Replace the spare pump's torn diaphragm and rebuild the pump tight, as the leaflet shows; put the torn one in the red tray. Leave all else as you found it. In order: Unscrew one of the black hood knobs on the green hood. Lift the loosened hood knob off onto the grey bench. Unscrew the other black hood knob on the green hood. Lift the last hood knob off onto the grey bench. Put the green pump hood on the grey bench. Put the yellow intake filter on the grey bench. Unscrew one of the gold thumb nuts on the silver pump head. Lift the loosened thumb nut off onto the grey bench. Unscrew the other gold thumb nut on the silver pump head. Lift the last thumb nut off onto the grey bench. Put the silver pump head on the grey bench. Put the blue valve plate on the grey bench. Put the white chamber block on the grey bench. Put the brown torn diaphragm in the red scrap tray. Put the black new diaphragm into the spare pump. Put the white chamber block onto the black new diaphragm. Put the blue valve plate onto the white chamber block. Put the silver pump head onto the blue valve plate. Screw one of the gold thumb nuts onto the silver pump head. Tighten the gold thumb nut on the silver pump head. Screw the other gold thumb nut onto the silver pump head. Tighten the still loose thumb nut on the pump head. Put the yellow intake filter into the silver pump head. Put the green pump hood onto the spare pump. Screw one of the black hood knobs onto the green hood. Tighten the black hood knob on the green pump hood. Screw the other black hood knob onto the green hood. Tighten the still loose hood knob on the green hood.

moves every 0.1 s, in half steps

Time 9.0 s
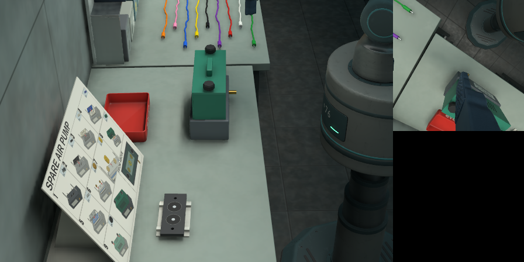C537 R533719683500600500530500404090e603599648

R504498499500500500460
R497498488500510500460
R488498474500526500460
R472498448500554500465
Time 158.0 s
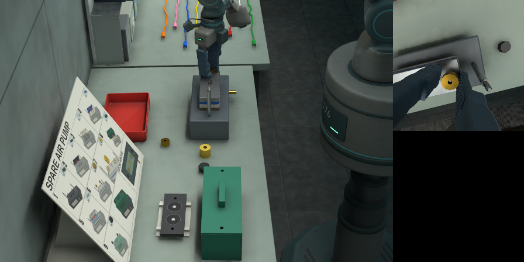C537 R505754660500600500560500580029e565615649

R512496492500606500500
R511496486500618500500
R508498483500620500500
R504498484500620500500
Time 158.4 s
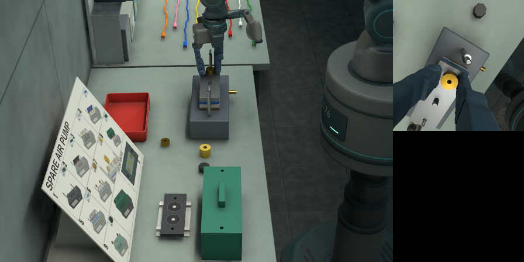C537 R507754657500600500600500508029e566614648

R502498485500618500500
R498498486500618500500
R496498485500620500500
R492498486500620500500
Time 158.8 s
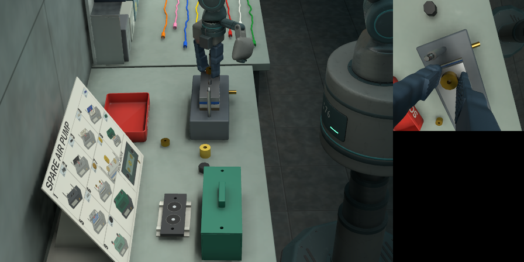C537 R506754654500600501571500430029e565615647

R491498490501620502500
R488498493501620502500
R489496497501620502500
R487498500500620500500
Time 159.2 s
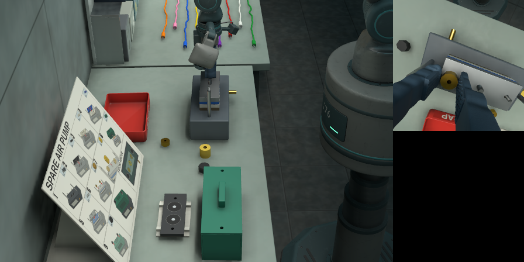C537 R503754653500600501493501400029e564616646

R488498501501620502500
R489498505501618502500
R492496507501618502500
R495496510501620502500
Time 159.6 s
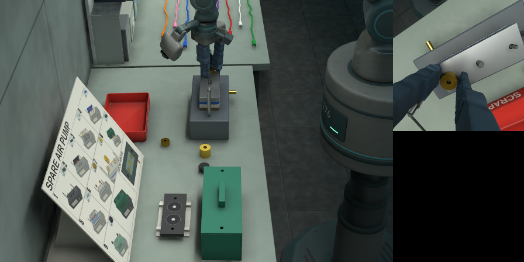C537 R500754655500600500420500441029e562617646

R495498512501620502500
R498498513501620502500
R502498514500616500500
R505498511500594500500
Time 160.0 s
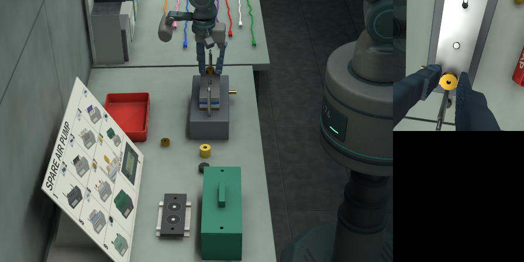C537 R500754658500600500402500520029e562617648

R506498507502566499500
R506498500502534499500
R506496498501512502471
R506496498
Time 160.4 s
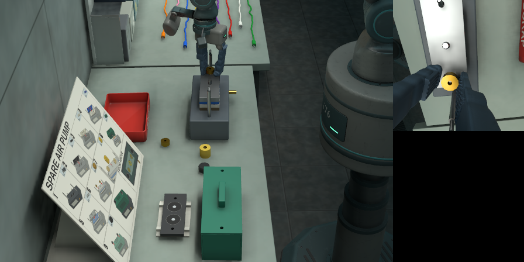C537 R500754658500600500409500542024e562617648

hold
hold
R502496499500496500500
R501498498499478498500
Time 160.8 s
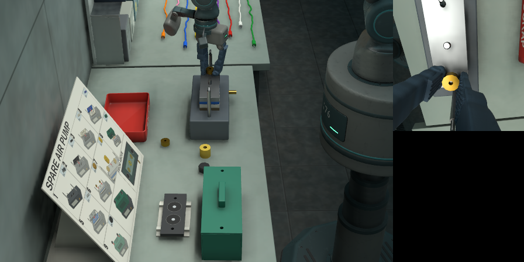C537 R500754658499600500408499540023e562617648

R500496494499452498500
R502496491500420500500
R500496487500394500500
R504496486499382498500
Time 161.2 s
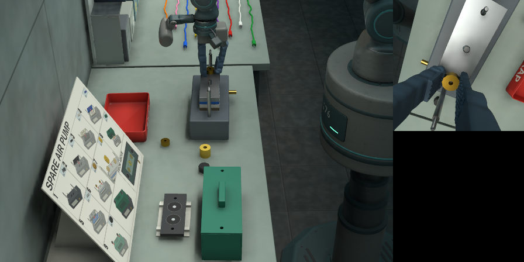C537 R500754656500600500402500479023e562617648

R507496488500380500500
R509496489500380500500
R510496491499380498500
R512496492499382498500
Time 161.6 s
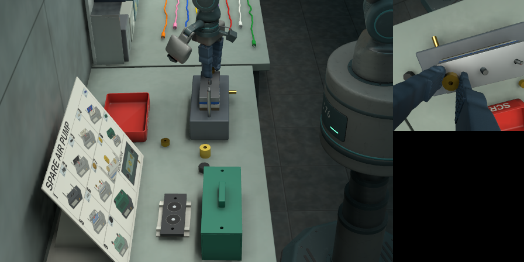C537 R502754654500600500453500412023e563616647

R513496494500382500500
R514496498500380500500
R515496500502380499500
R513496502502380499500
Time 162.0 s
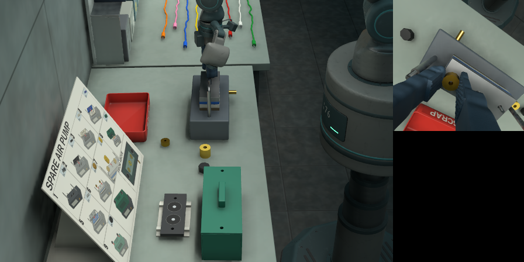C537 R504754654499600500536500407023e564615646

R512496505502380499500
R510496507502380499500
R509496508502380499500
R507496508502380499500
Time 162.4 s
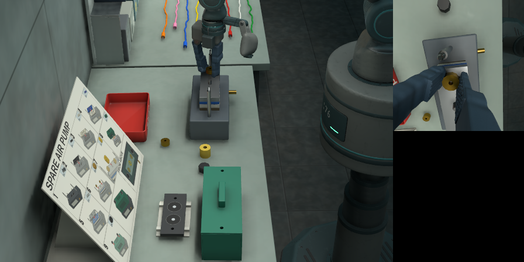C537 R506754656500600500594500467023e565615647

R505496509502380499500
R503496510502380499500
R499496511500380500500
R496496509500380500500
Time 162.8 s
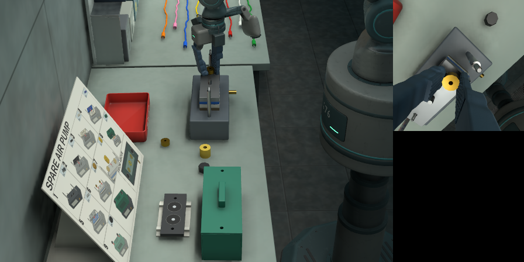C537 R506754658500600500587500550023e565615648

R496496507502386499500
R495496506502406499500
R497496503500434500500
R500498500500464500500
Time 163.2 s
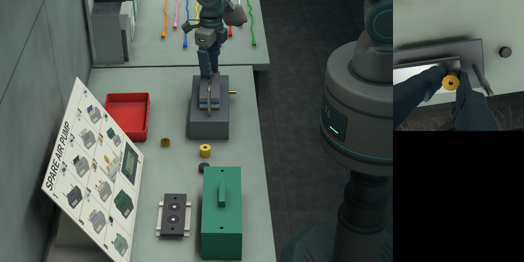C537 R504754660500600500543500590023e564615649

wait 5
R503498497
hold
hold
R503498497500500500510
R503498497500500500506
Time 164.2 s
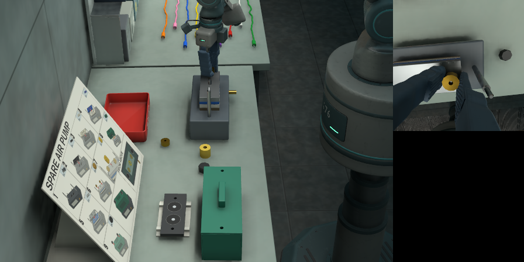C537 R504754660500600500541500591023e564616649

hold
hold
hold
hold
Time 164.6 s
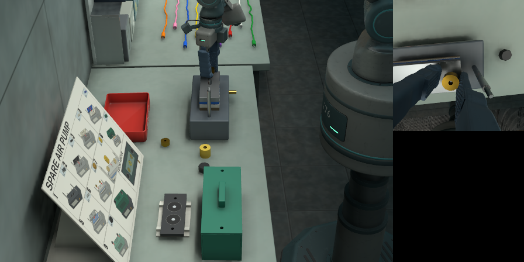C537 R504754660500600500541500591029e564616649

R505498496500512500500
R510498497501534502500
R512498497501564502500
R513496494500592500500
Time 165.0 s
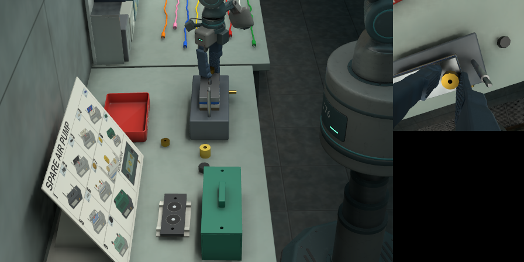C537 R506754659500600500568500573029e565615649

R509496489500612500500
R508496485500618500500
R506496484500620500500
R504496484500620500500
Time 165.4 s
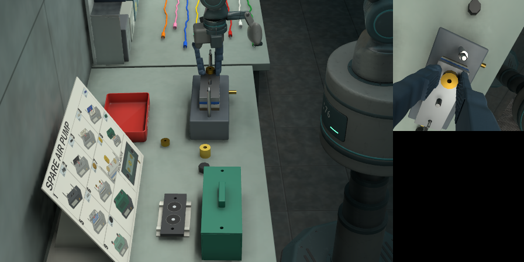C537 R507754656500600501600500498029e566614648

R500498485500620500500
R497498484500620500500
R494496487500620500500
R493496490501620502500
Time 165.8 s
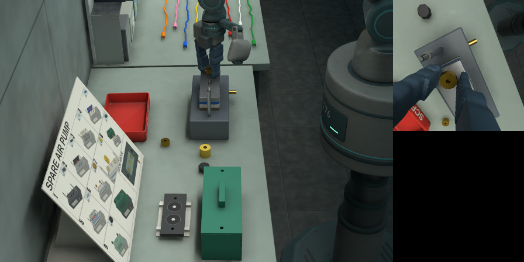C537 R506754654500600501563500422029e565615646

R490496493501620502500
R488498493501620502500
R486498496499618502500
R487498500498618501500
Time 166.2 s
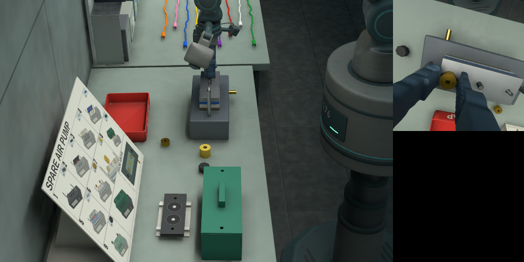C537 R502754653500600500482500402029e564615646

R489496505500620500500
R490496507500620500500
R492496509501620502500
R495496512501620502500
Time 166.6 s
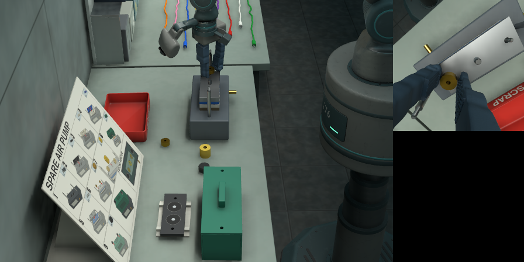C537 R500753655500600500413500450029e562617647

R498496513502620501500
R500498513502618501500
R503498510502604499500
R505498509500582500500
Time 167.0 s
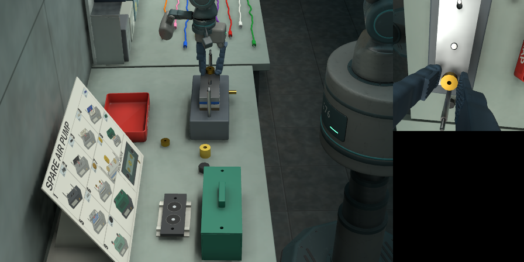C537 R500753657500600500404500526029e562617648

R506496505500552500500
R508496500
R508496498501504502471
hold
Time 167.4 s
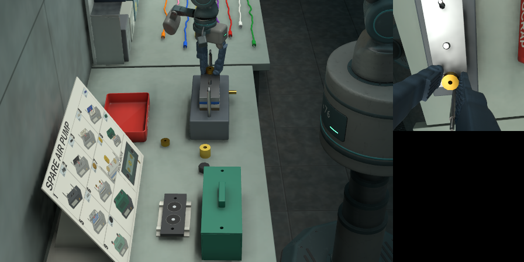C537 R500753658499600500409499542024e563617648

hold
hold
R503498497501488498500
R503498495501466498500
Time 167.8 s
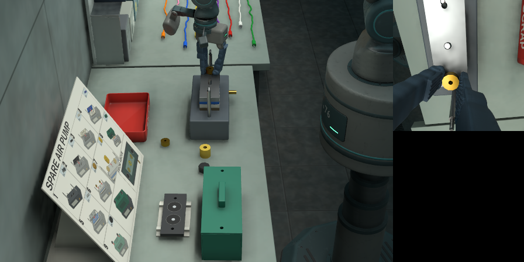C537 R500753658500600501407499536023e563616648

R504498491499436498500
R503498489499408498500
R504498486499392498500
R507498488499386498500
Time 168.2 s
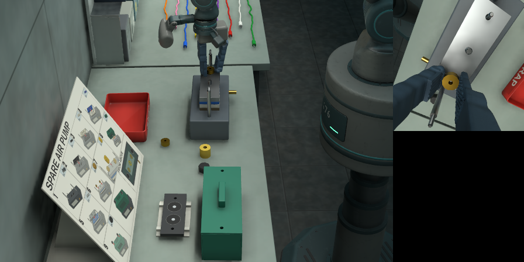C537 R500753656500600501404500471023e563616647

R509498487499386498500
R509498489499386498500
R512498490499386498500
R512498492499384498500
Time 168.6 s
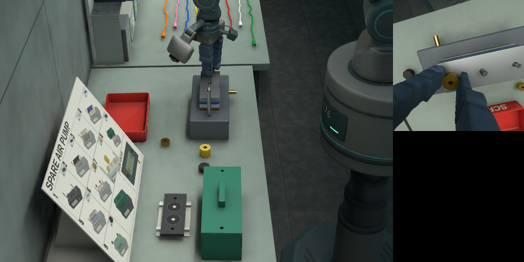C537 R502753654499600501457500410023e563616646

R513498494499384498500
R513498496500386500500
R512498499500386500500
R513498500499386498500
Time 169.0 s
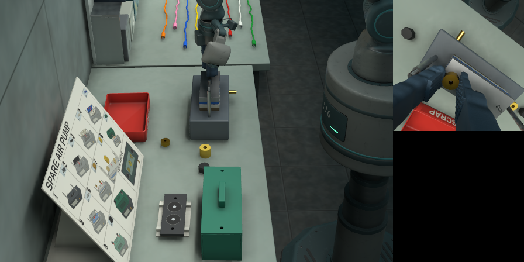C537 R504753654499600500537500407023e565615646

R513498502501386498500
R511498503502386499500
R510498505500384500500
R508498506500384500500
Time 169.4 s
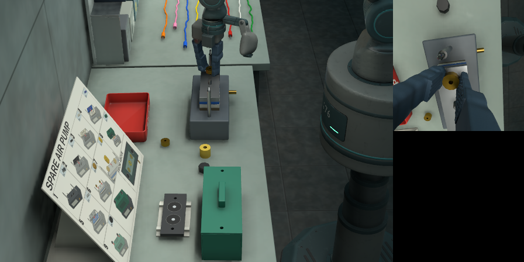C537 R506753656500600500594500465023e566614647

R506498507500386500500
R504498507502386499500
R502498508502384499500
R500498506500384500500
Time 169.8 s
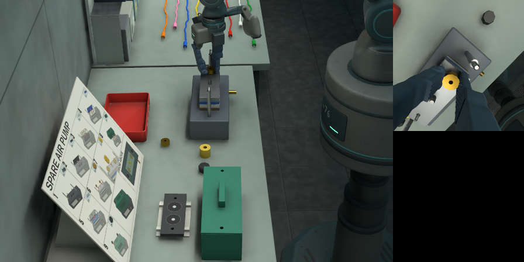C537 R506753658500600500589500545023e566614648

R499498504500398500500
R499498502500420500500
R500496500500450500500
R501492498500478500500
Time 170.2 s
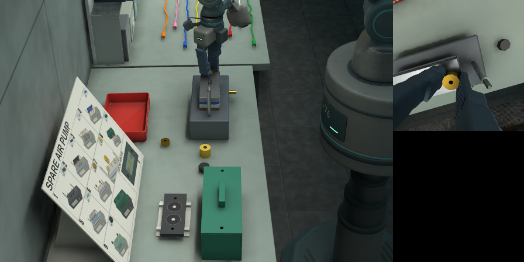C537 R505753659500600500557500582023e565615649

R503490497
R503492497500500500500
R503496497
hold
hold
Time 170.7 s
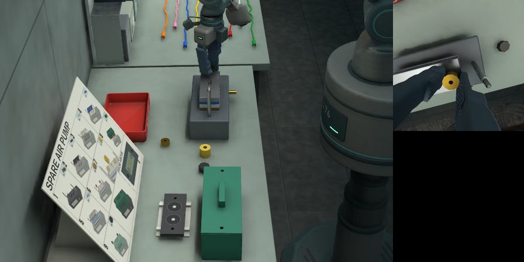C537 R505752659500600501556500583023e566614649

R503474497
R503448497
R501418502500504500500
R496404514500508500500
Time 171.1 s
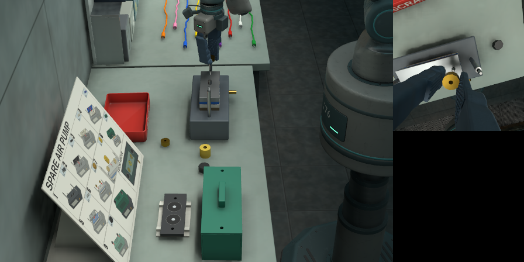C537 R505741660500600501557499582023e571611648

R478420540500520500500
R465458564500532500500
R450520587500544500500
R445568597500550500500
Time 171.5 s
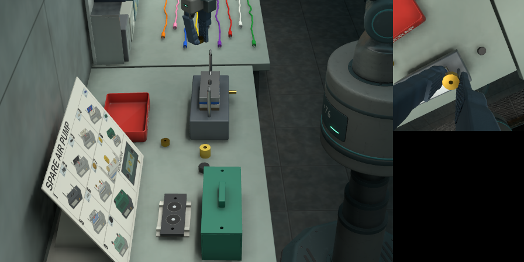C537 R496737674500600500576500565023e571612652

R452600591500546500500
R463610573502538501500
R479612544503524503500
R492610517
